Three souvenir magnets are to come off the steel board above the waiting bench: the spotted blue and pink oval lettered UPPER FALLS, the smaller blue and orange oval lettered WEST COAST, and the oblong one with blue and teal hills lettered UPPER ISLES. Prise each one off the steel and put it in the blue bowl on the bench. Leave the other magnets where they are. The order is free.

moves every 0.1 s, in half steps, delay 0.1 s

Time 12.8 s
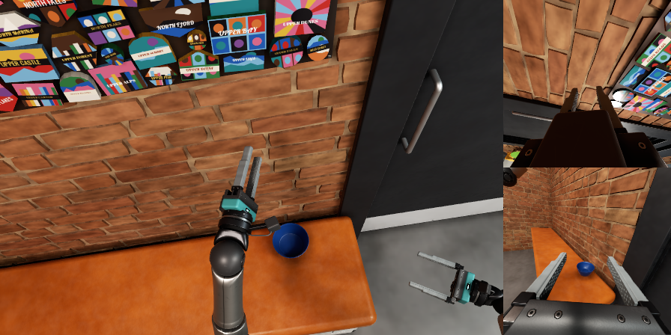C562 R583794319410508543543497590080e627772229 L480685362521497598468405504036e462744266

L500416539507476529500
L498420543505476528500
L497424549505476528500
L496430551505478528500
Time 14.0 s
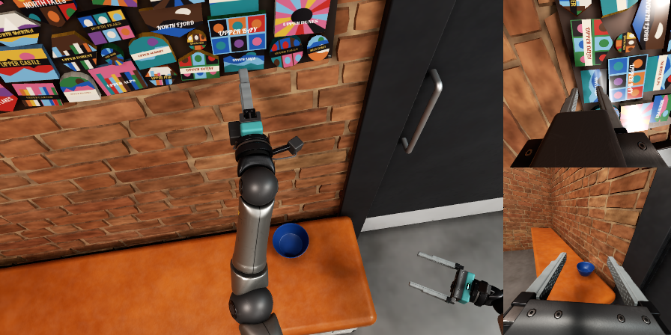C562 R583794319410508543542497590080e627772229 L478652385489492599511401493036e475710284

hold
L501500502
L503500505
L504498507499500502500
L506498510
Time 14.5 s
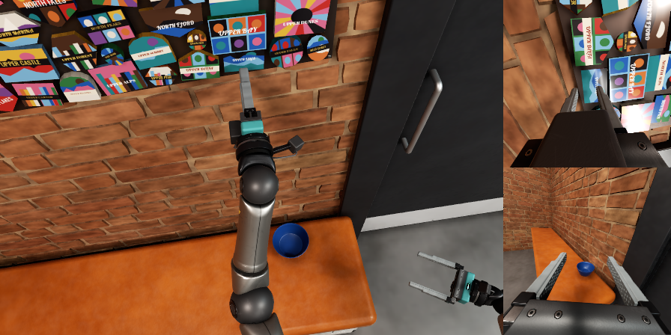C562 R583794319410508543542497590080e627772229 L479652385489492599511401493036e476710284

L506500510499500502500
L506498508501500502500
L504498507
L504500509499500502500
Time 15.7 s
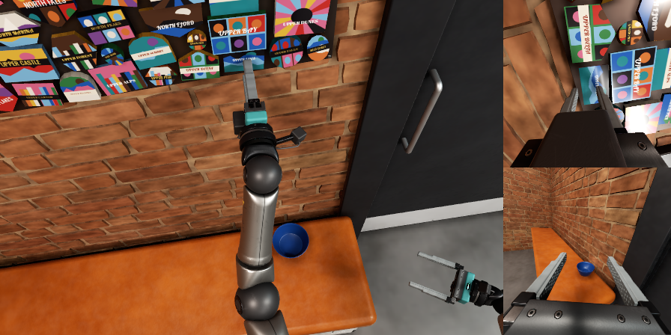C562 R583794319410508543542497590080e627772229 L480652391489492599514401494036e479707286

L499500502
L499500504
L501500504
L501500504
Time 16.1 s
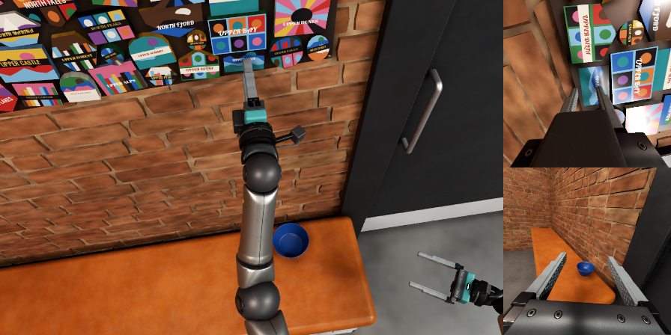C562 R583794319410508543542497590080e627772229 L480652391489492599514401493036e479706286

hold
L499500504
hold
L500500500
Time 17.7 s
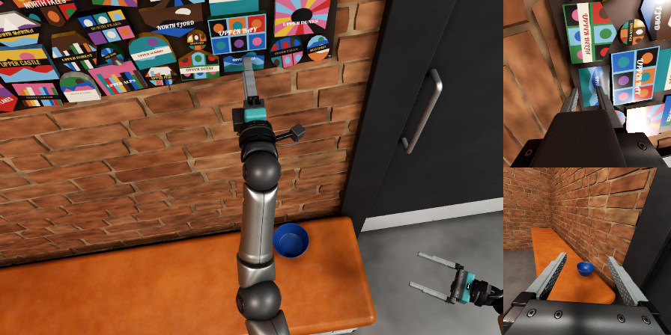C562 R583794319410508543542497590080e627772229 L480652392489492599514401493036e480705286

hold
L499508504
hold
L498508506
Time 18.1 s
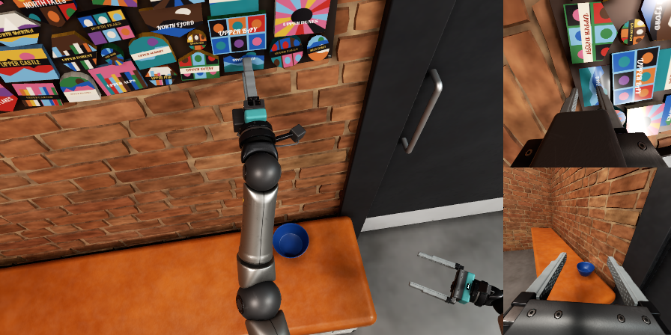C562 R583794319410508543542497590080e627772229 L480652392489491599514401493036e480706286

L498506506
L499508504
hold
L496508505
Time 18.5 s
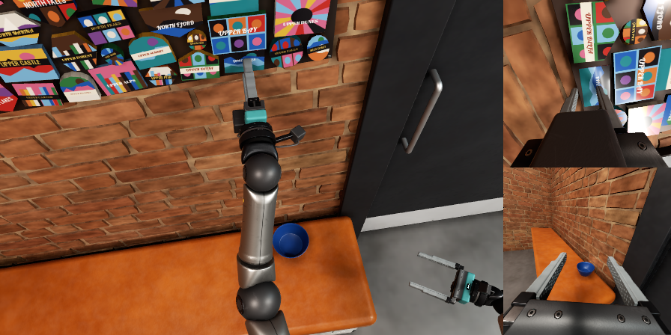C562 R583794319410508543542497590080e627772229 L480653392489491599514401493036e479707286

L496506505
hold
L496508505
hold
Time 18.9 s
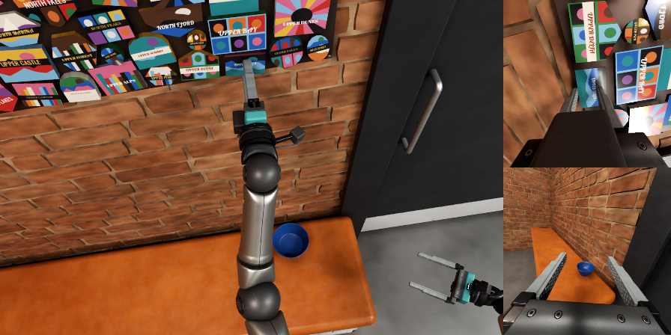C562 R583794319410508543542497590080e627772229 L480654392489491599514401493036e479707286

L496508505
L498508506
hold
L499510504
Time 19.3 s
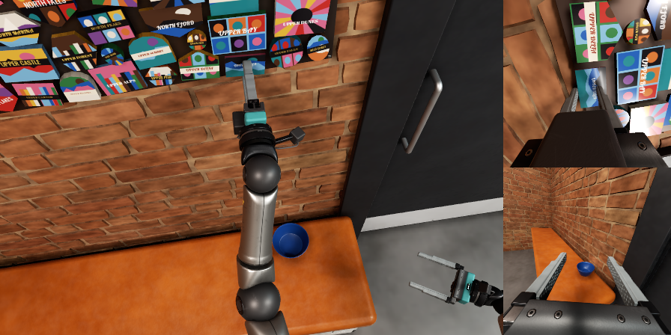C562 R583794319410508543542497590080e627772229 L480654392489491599514401493036e479708286

hold
L496508505
hold
hold
hold
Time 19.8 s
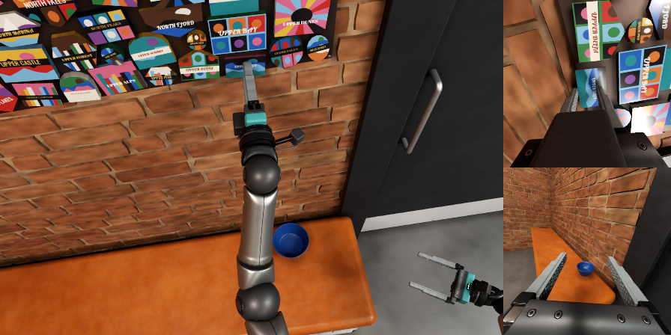C562 R583794319410508543542497590080e627772229 L480655392489491599514401493036e479709286

L497506503510500501500
L498506501521502500507
L499500502518502501500
L501490504510502501514
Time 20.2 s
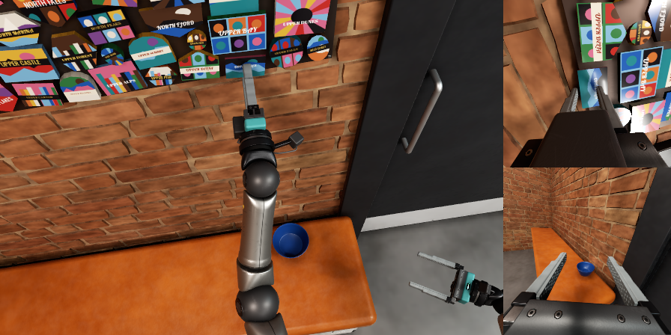C562 R583794319410508543542497590080e627772229 L479656392490482598514402484041e478713285

L504488501
L500490500498500499500
L500496500488498499500
L501498496478496498505
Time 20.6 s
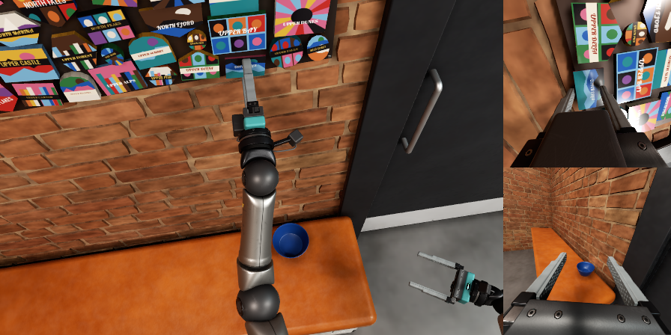C562 R583794319410508543542497590080e627772229 L480654393491480598514403481050e479713285

L502498494474496497500
L502496492476498497507
L502494494484498498500
L502494499
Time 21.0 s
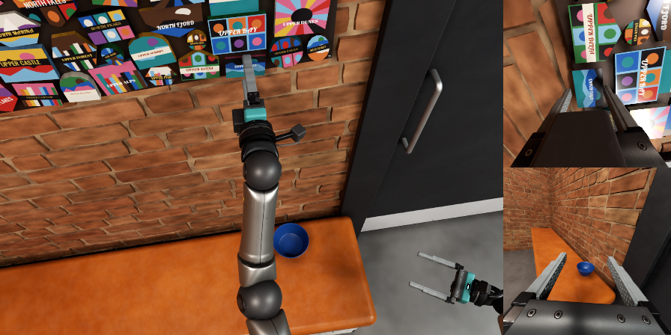C562 R583794319410508543542497590080e627772229 L480653391488498599512401500062e480704286

L501498504
L498498508
L498498508
hold
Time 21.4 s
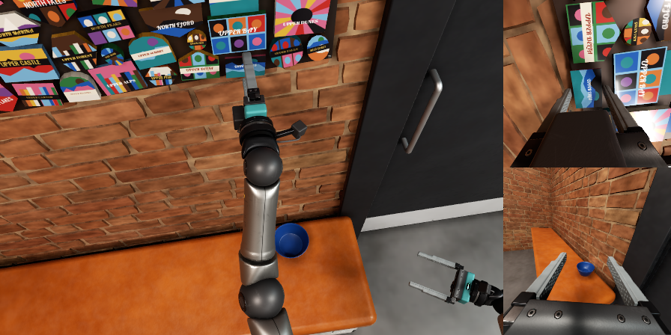C562 R583794319410508543542497590080e627772229 L480653392488500599512401501062e481702286

L499500502
hold
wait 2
L500502500500500500460
L501504498498500499460
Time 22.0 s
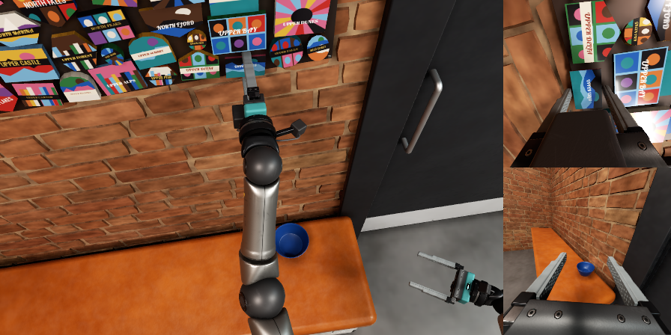C562 R583794319410508543542497590080e627772229 L480653393488500599512401501062e482701286

L500504492488500499460
L501504482480498499490
L499502502498500499490
L501500502500500500490
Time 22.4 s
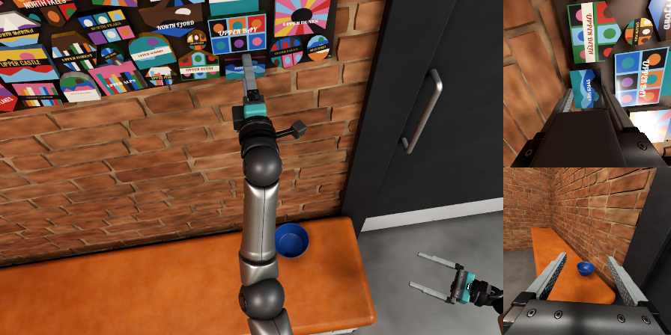C562 R583794319410508543542497590080e627772229 L480653392488502599511401503055e482701286

L501498498500500500500
hold
hold
L500502494488498499500
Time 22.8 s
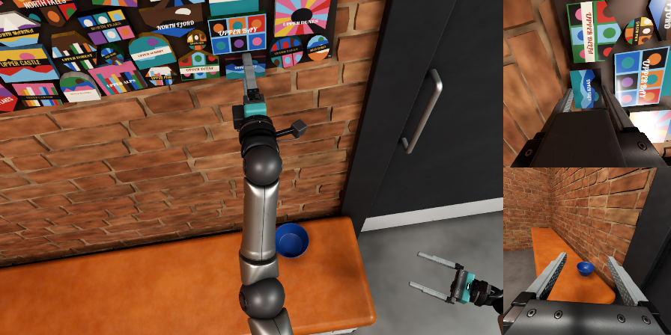C562 R583794319410508543542497590080e627772229 L480653392488502599511401503055e482701286

L501502482480498497500
L507502467486498498500
L507510458492500500500
L507532452490500499500
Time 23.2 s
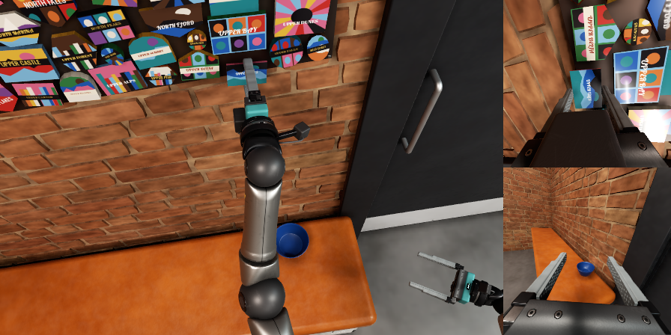C562 R583794319410508543542497590080e627772229 L481654387487512598510401513055e482698286

L508554448484500498500
L513582454476502496500
L515604461472502496500
L515614469470502496500e484552491
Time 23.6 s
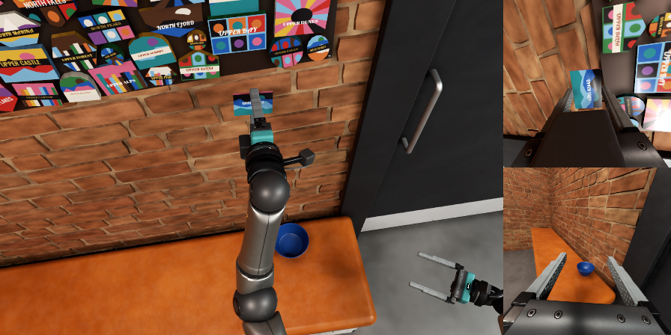C562 R583794319410508543542497590080e627772229 L483668377488525596508404526055e478708285

L515614477472502494500
L514616481472502496500
L515616483474502497500
L514614485476502496500
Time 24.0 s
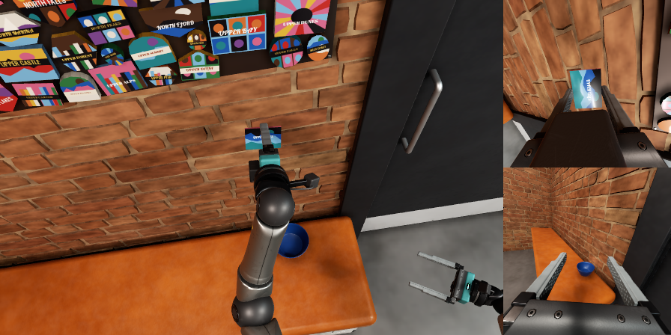C562 R583794319410508543542497590080e627772229 L486690372490543590506410543055e475720283

L512614487476502496500e496550484
L511616489476500497500e496544484
L513616489478500498500
L513614491478502496500
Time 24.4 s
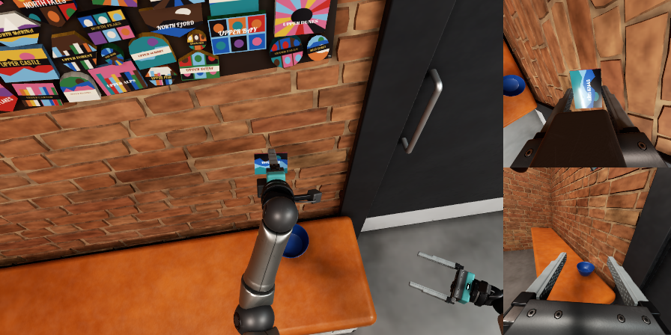C562 R583794319410508543542497590080e627772229 L489718369492560580505420560055e475731280

L513612491478502496500
L510612492480502497500
L512614493480502497500
L510612494482500497500e505534483
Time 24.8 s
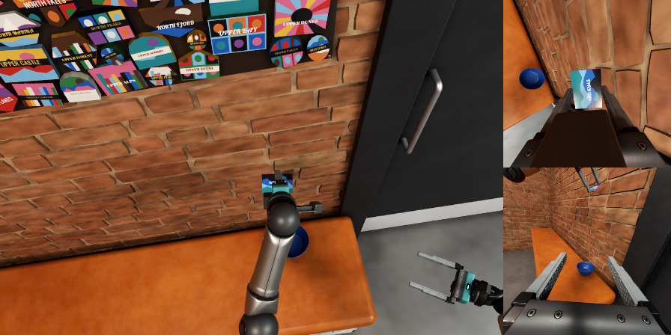C562 R583794319410508543542497590080e627772229 L491743367495572569503431572055e476742276

L510614494482500499500
L509612496482502497500
L511612497484502498500
L509610498486500498500
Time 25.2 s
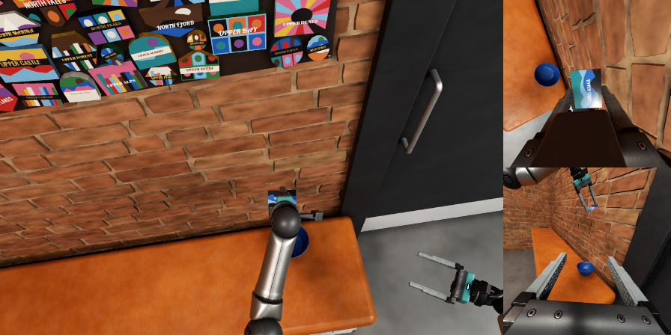C562 R583794319410508543542497590080e627772229 L493765366496580560503440580055e478749273

L507610498488500499500
L506610500
L503606503498500499500e512520487
L503594505
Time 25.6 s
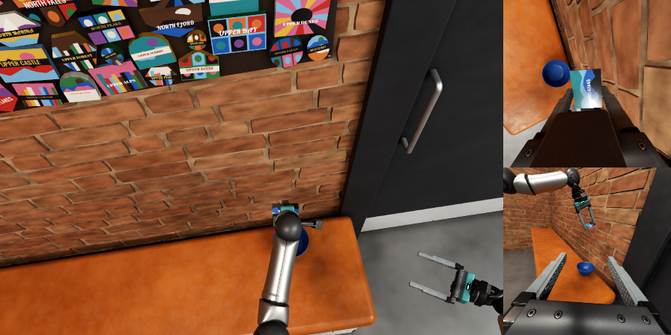C562 R583794319410508543542497590080e627772229 L495793366497585552503448585055e483754270

L501578504
L501556502
L501538502
L499518502
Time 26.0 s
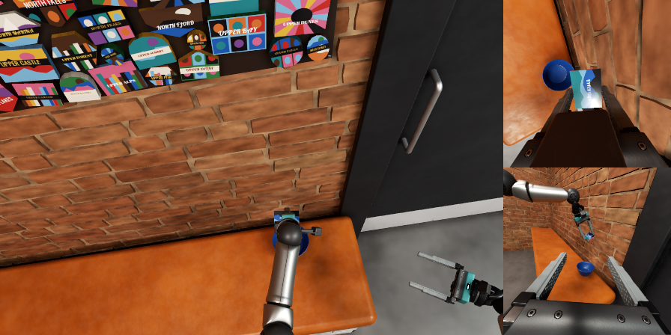C562 R583794319410508543542497590080e627772229 L496808367498585553502448585055e486757269

hold
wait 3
R500502500 L500502500
R500512500e500510500 L500512500e498510499
R500524500e500524500 L500524500e498524499
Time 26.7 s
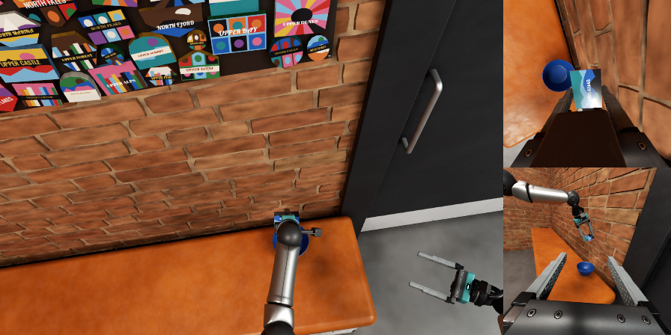C562 R583794319410508543542497590080e627772229 L496810367498585553502448585055e487757269

R500536500e500536500 L500536500e498536499
R500544500e498542501 L500544500e500540500
R500550500e497544503 L500550500e502542501
R500548500e498542501 L500550500e502542501
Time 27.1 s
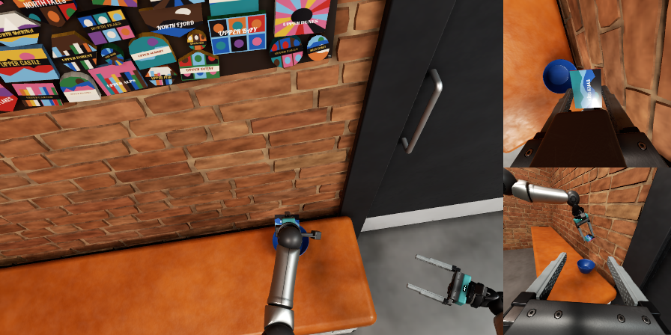C562 R583802319410508543542497591080e627779230 L496818367498585553502448585055e486763269

R500544500e500540500 L500544500e502542501
R500540500e500540500 L500538500e500540500
R502538501e502540501 L500536500e500540500
R500538500e502540501 L500536500e500540500
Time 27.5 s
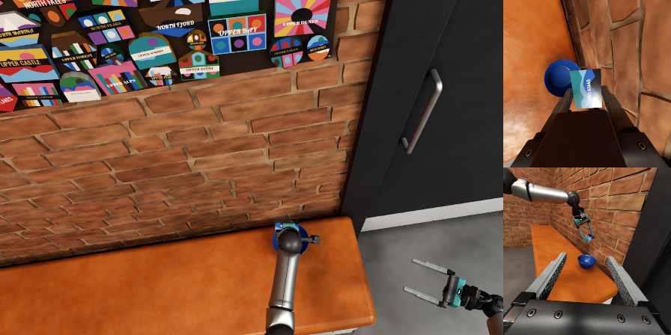C562 R583811319410508543542497591080e626788230 L496827367498585553502448585055e487773269

R500540500e500540500 L502540501e500540500
R500540500e500540500 L502540501e500540500
R500540500e500540500 L500540500e500540500
R500538500e500540500 L500538500e498540499
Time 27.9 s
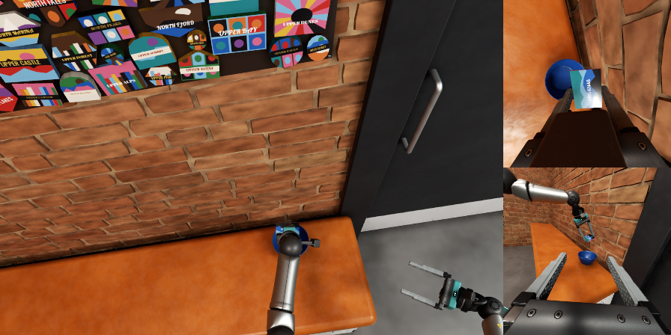C562 R583821319410508543542497590080e626797230 L496837368498585553502448585055e487781269

R500540500e500540500 L500540500e500540500
R500540500e500540500 L500540500e500540500
R500538500e502540499 L500538500e500540500
R500530500e505540497 L500530500e496542499
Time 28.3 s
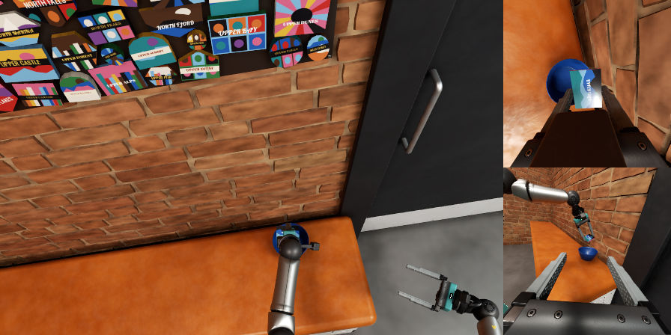C562 R583830319410508543542497590080e626806230 L496846367498585553502447585055e487790269

R500518500e505528497 L498518499e496530499
hold
hold
L500500500
